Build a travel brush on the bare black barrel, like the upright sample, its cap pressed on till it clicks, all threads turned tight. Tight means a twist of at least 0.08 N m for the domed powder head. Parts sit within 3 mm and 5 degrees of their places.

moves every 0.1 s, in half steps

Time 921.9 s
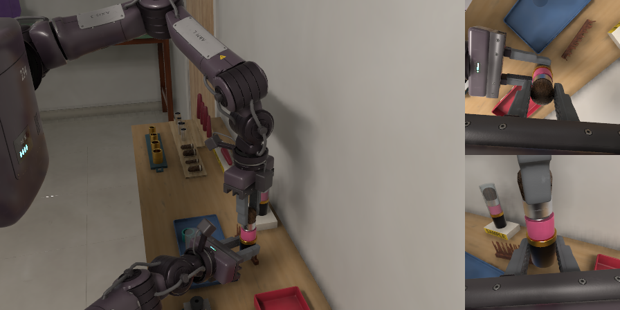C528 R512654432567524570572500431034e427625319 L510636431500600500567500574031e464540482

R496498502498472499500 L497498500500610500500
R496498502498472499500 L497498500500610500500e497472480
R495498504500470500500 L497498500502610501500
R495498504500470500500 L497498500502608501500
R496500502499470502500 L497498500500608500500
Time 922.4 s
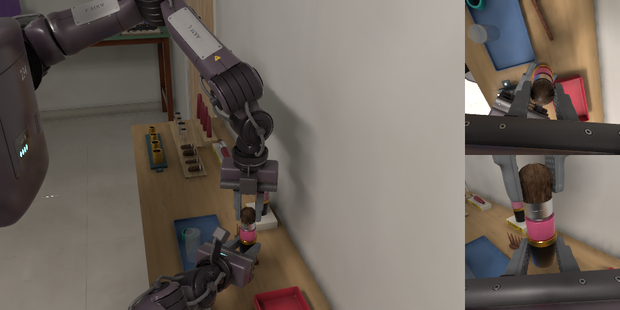C528 R512654432545523586588500453034e436619313 L510636431500600500598500479031e462532478

R496500502497470500500 L497498500500610500500e498486486
R496498502499472502500 L497498500500610500500e502500494
R494500501499472502500 L497498500500610500500
R496500502499470502500 L499500502500610500500e501500496
R496498502500470500500 L497498500500608500500e502508504
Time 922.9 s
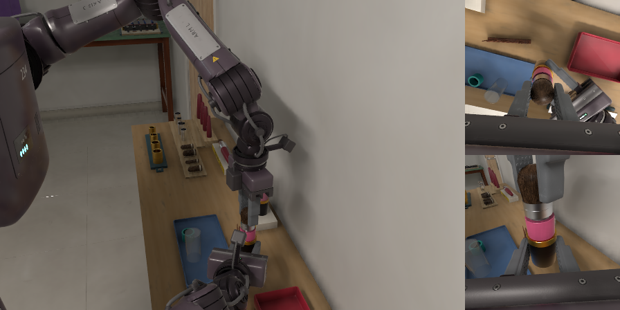C528 R511654433519524595598500480034e447613314 L510636431500600501531501405031e462529476

R496498502500472500500 L497498500500608500500e502510504
R496498502500472500500 L496498502497610500500
R496500502500472500500 L496498502499608502500e500498497
R496498502500470500500 L496496502499608502500e504508498
R494500501499470502500 L497498500499608502500e504508498
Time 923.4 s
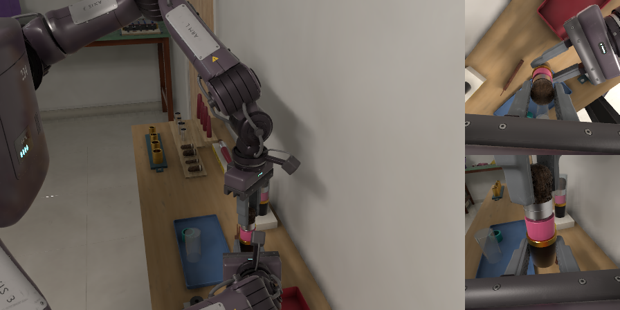C528 R510654433492524597600499508034e459606320 L510636430500600500435500424031e462530477

R496498499500472500500 L497498500499610502500e502504497
R494498501500472500500 L496498502500610500500e502502497
R494498501500470500500e556452562 L496498502500610500500e502502497
R494498501500470500500 L496498502500610500500e502504497
R496500499500472500500 L497498500500608500500
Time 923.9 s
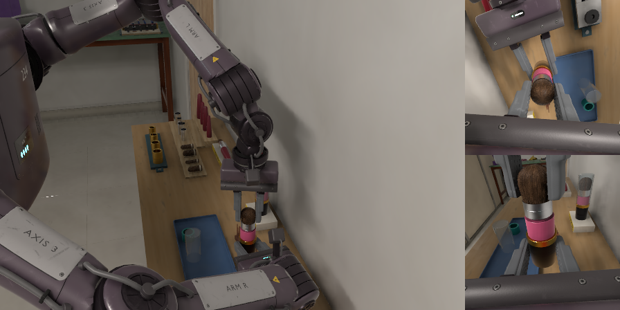C528 R510654433466523591594500535034e473595334 L510636430500600500402500518031e462530477

R496498499500478500500e529464562 L499498502500608500500
R496498499498486499500 L497498500500604500512
R494496498498492499500 L496496499500564500500
L496496499500522500500
R496498499500500500500
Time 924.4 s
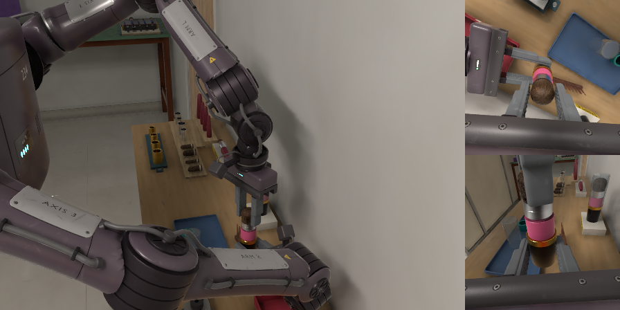C528 R510654432455524586588500547034e477590343 L510636430500600500436500577042e460525473

hold
hold
L497500500500492500500
R494498501500506500500 L497500500500456500500
R496498502500512500500 L497498500500416500500
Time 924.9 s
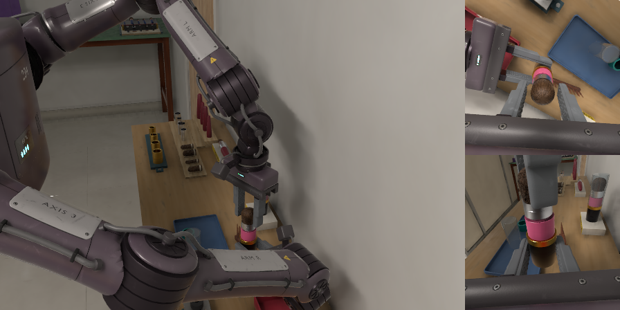C528 R510654433456524587589500545034e476590341 L510636431499600500426500567043e461526474

R497498500500520500500 L496498499500400500500
R497498500500526500500 L496498502501396498500
R498496499500528500500 L496500502501394498500
R500496500500528500500e467526450 L497498500498396499500
R499496502501528498500 L497498500498396499500
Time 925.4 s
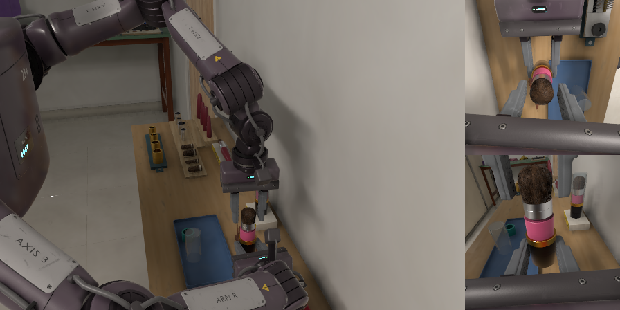C528 R510654433475524594597500526034e468598326 L510636430500600500401500486043e463534480

R499498502501528498500 L497500500500396500500
R500498500502528501500 L497500500500396500500
R500498500502528501500 L499498502500396500500
R499498502500528500500 L496498502500396500500
R499498502500528500500 L496500502500396500500e504516498
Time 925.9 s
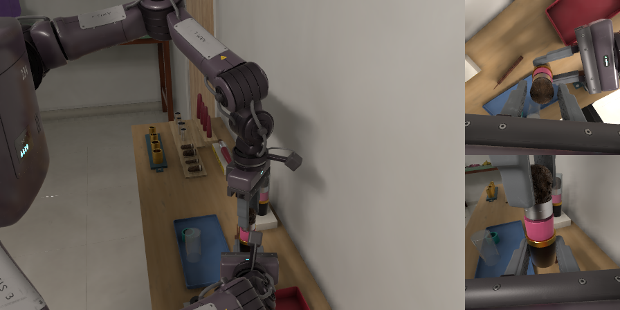C528 R511654433503524597600500497034e457605315 L510636430500600500467500406043e464542483

R500498500501528498500 L497500500500396500500e502502494
R500498500501528498500 L498498499500394500500e503498490
R500496500500528500500 L497498500500394500500e503502492
R500498500500528500500 L498498503500396500500e501502498
R500498500500528500500 L498498503500396500500e502504497
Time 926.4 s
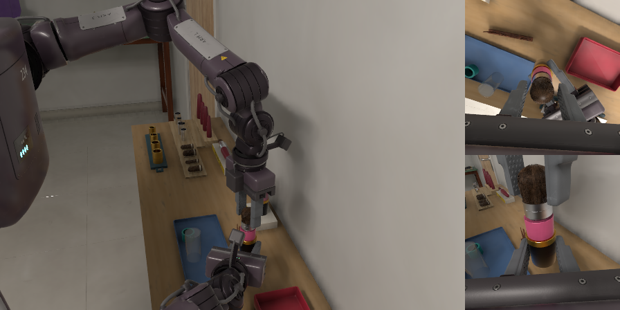C528 R511654432529524593596500470034e448610311 L510636430500600500561500421043e464542483

R497498500500528500500 L496498502500396500500e502502494
R499496502501528498500 L497498500500396500500e503504492
R500498500501526498500 L497498500501396498500e501498496
R500498500500520500500 L497500500501394498500e502504497
R497500500500516500500 L497500500500402500500e502500494
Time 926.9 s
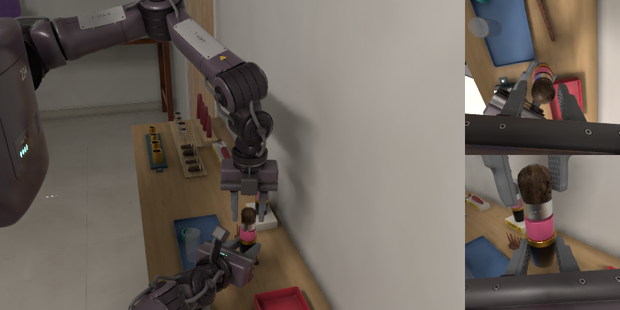C528 R512654432549524584586500450034e440615311 L510636430500600500600500498043e464542483

R497498500 L499500502499440502500
L499498502500480500500
hold
L497498500500500500500
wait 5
L497498500500500500485
hold
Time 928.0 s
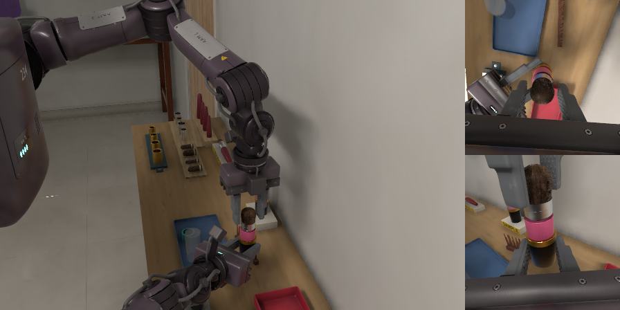C528 R512654432553524581584500445034e439616312 L510636431500600500594500534043e464542483

hold
hold
hold
hold
R496498502500498500500 L496498502500524500500
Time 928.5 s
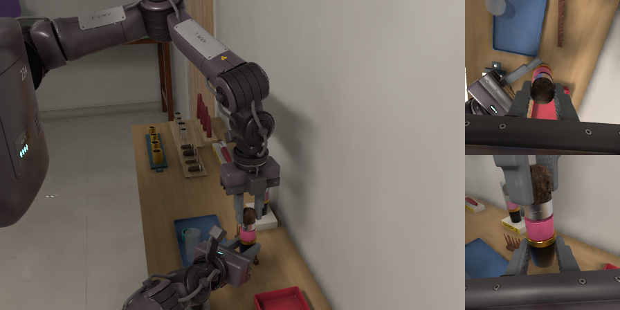C528 R512654432553524581584500445034e439616312 L510636431499600500595500532031e464542483

R496498502500492500500 L496500502500566500496e498480489
R496498502498484499500 L496500499498596499500
R496496502500476500500 L496498499500604500500
R496496502500472500500 L496498499500606500500
R497498500500472500500 L498500499500606500500e497472478
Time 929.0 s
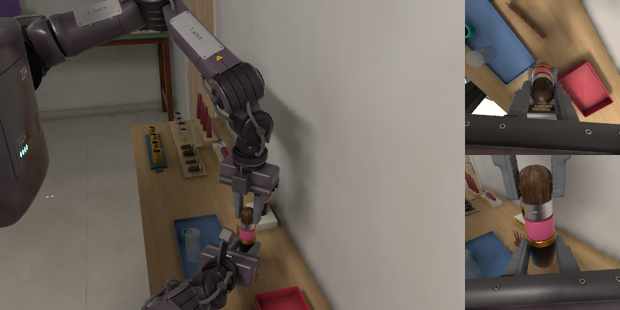C528 R511654433536524590593500463034e444612311 L510636431500600500584500445031e463536480

R496498502500472500500 L497500500500604500500
R495498504500472500500 L496498502500606500500
R493498502500472500500 L496498502500606500500e498490489
R494498501499472502500 L497500500500606500500e502498491
R496498502499472502500 L499500502500604500500e502502497
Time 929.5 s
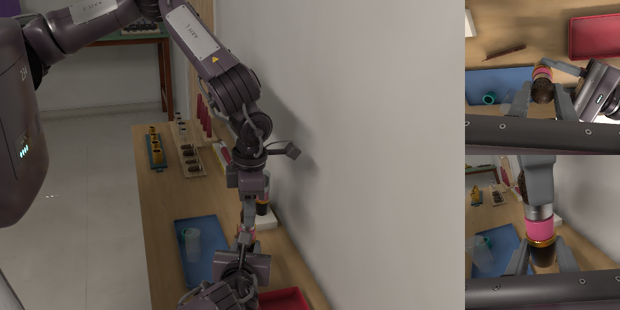C528 R510654433511524597599500489034e453607313 L510636431500600500499500400031e462530477

R496498502498472499500 L498498503500604500500e502504501
R496498502498472499500 L496500502500606500500e501504498
R494498501500472500500 L496500502500606500500e501500496
R494498501500472500500 L496498502500606500500e502504497
R496498502498472499500 L499498502500606500500e504508498
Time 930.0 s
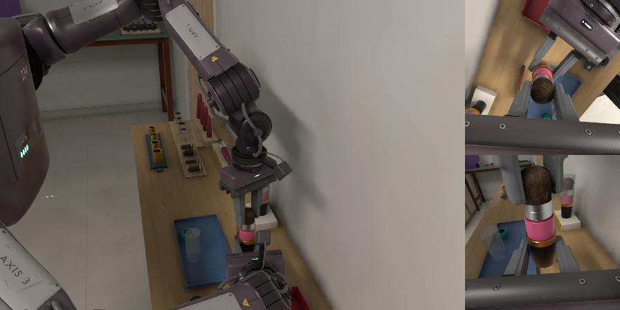C528 R510654433485523596599500516034e464601321 L510636431500600500415500447031e462530477

R496498499498472499500 L499500502500606500500e504504495
R494498501499472502500 L499498502500606500500e504504495
R494498501500472500500 L498498503500604500500e502502494
R494498501500472500500 L499500502500604500500e502502494
R494498501500476500500 L497498500500606500500
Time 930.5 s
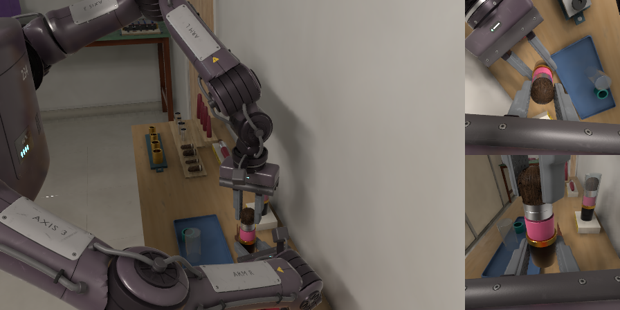C528 R510654433460523589591500541034e474592336 L510637431500600500410500543031e462530477

R496498499500482500500 L497498500500606500500
R496496499498488499500 L497498500500582500512
L496498499500540500500
R496498499
L497500500
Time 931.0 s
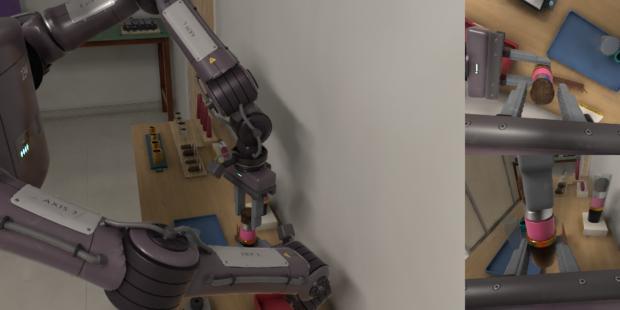C528 R509654433454524585588500548034e477589343 L510637431500600500440500580043e461526474

hold
hold
R496498499500502500500e499502494 L497498500500474500500
R496498499500508500500e496506479 L497498500500430500500
R497498500500516500500e489512462 L497498500498400499500
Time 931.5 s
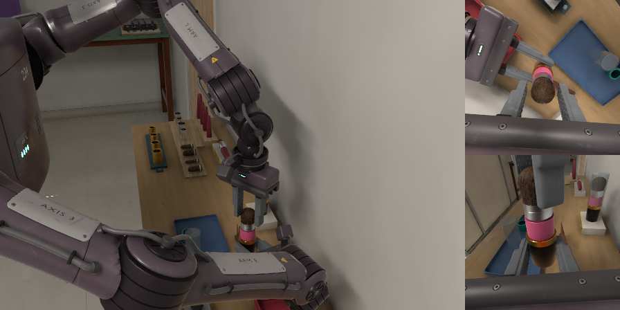C528 R510654433457524587590500544034e477590340 L510637431500600500416500554043e461528475

R497498500502522501500 L496498499498392499500
R497496500502526501500 L496500499500390500500
R500496500500528500500 L497498500500390500500
R500496500500528500500 L499498502500390500500
R500498500501528498500 L497498500500390500500
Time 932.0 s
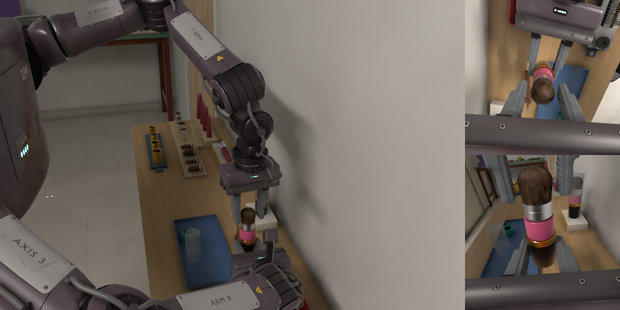C528 R510654433480524595598500520034e469596324 L510637431500600500411500455043e463536481

R500498500501528498500 L497500500500390500500
R500498500500528500500 L497500500500390500500
R499498502500528500500 L497500500500392500500e505524504
R499498502500528500500 L496498502500390500500e502506497
R500498500500528500500 L498498503500390500500
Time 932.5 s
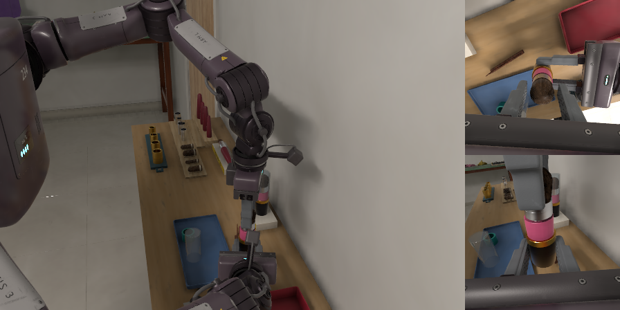C528 R511654433506524597600500494034e459603315 L510637431500600500494500400043e464542483

R500496500501528498500 L497498500501390498500e502502494
R500498500501528498500 L497500500500390500500e502500494
R497498500500528500500 L497498500500390500500e502500494
R500498500500528500500 L499498502500390500500e502500494
R500498500500528500500 L497498500500390500500e503502492
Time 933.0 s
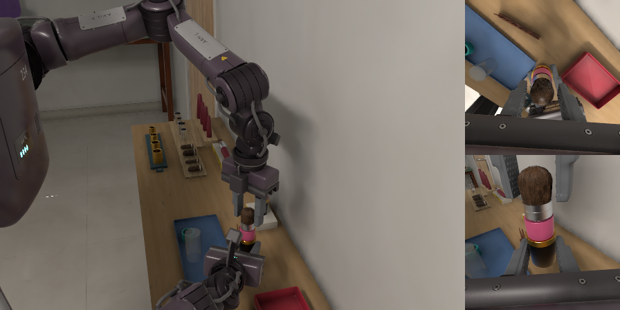C528 R511654433531524592595500468034e450608310 L510636431500600500583500444043e464542483

R500498500500528500500 L497498500500390500500e501498496
R500498500501528498500 L497500500501390498500e501504498
R497498500501524498500 L496498502501390498500e501504498
R497498500500518500500 L498498503500390500500e501504498
R497498500500510500500 L499498502500416500500e501498496
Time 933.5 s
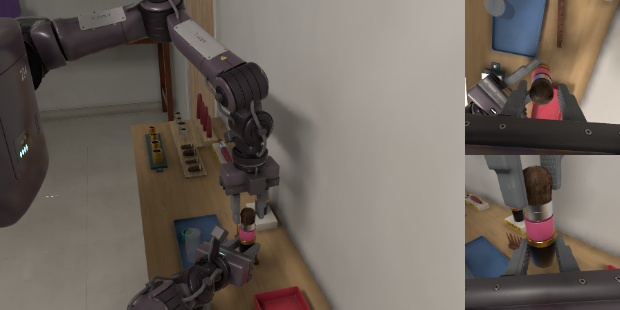C528 R511654432550524583586500449034e443613310 L510636431500600500594500534043e464542483

R499498502500504500500 L497500500500460500500
L497500500500490500500
L497498500
L497498500
L497498500500500500483
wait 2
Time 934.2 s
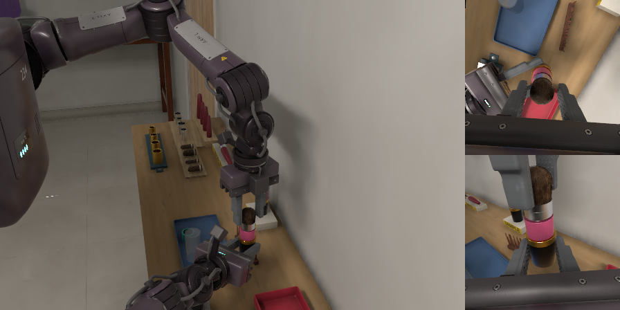C528 R512654432551524582585500447034e443613311 L510637431500600500586500551043e464542483

hold
hold
hold
hold
L497498500498500499494
R497498500500498500500 L497498500498526499500
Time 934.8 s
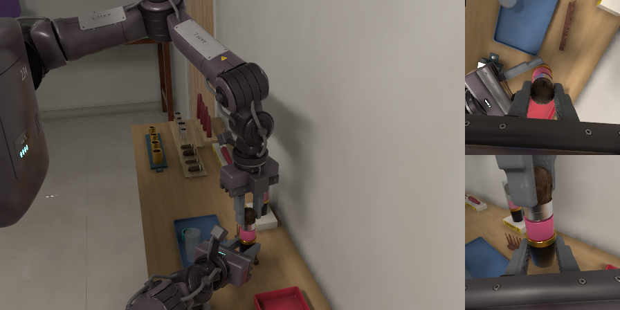C528 R512654432551524582585500447034e443613311 L510637431500600500587500549031e464542483

R497498500500492500500 L497500500500570500500
R496498502501484498500 L497500500500598500500e499476484
R496498502501476498500 L497498500500608500500
R496496502500474500500 L497498500500608500500
R494498501498472499500 L497498500500608500500
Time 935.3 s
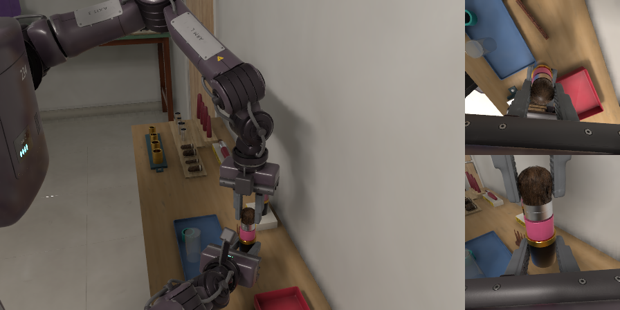C528 R511654433535524591593500464034e447610310 L510637431500600500591500459031e463536481

R494498501498472499500 L497498500500610500500e496470475
R494498501500472500500 L497498500501610498500
R494498501500472500500 L497498500501610498500e499484482
R496498502500472500500 L499498502500608500500e502498491
R496498502498472499500 L499500502500608500500e503502492
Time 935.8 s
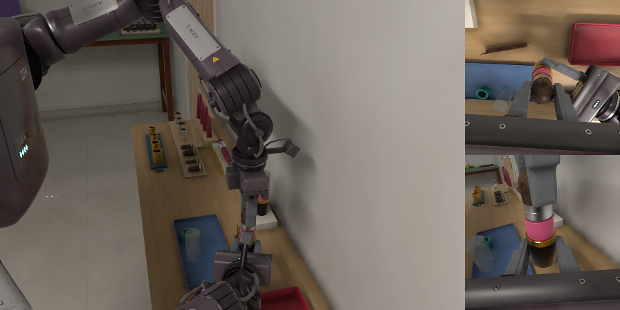C528 R511654433509524597600500490034e455605313 L510637431500600500510500401031e462530477

R496498502498472499500 L498500503500610500500e504504495
R493498502500474500500 L498498503500610500500e504506495
R494498501500474500500 L496498502500608500500e502506497
R494498501498472499500 L497498500500608500500e504506495
R494498501498472499500 L499498502501610498500e503502492
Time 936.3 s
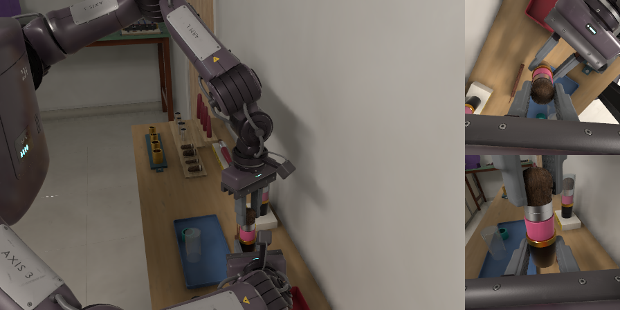C528 R510654433487523596599500514034e465599320 L510637431500600500426500432031e462530477

R494500501500472500500 L499500502501610498500e502502494
R494500501500472500500 L499500502500610500500e502504494
R494498501498472499500 L499498502500610500500e504506495
R494498501498472499500 L499498502500608500500
R493498500500476500500 L497498500498608499500
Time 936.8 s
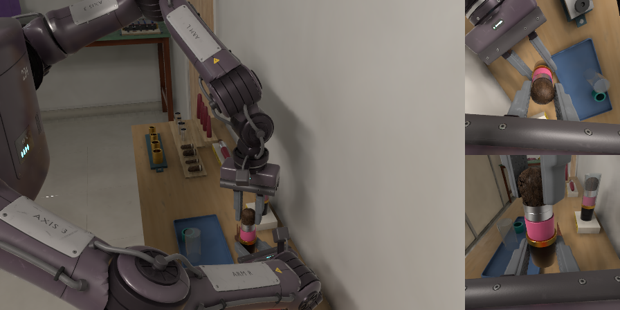C528 R510654433460523589591500541034e475592335 L511637431499600500407499538032e462529476

R494496501500482500500 L497498500498610499500
R496496499498486499500 L496498499500588500500
L496498499500544500500
hold
R494498501
hold
